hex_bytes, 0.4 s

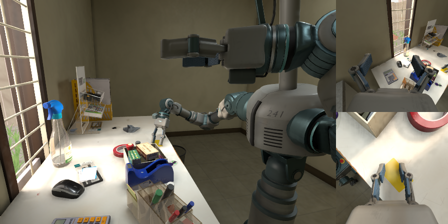R -47 409 903, -22 86 -46, -90 0 43, 36. L 9 -14 317, -93 7 36, 37 11 92, 96. Base. Camera 429, 1 26 97, 100 -3 0

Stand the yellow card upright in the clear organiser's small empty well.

7DD7DE8197BF7F183DA02800800800800800800000800800800
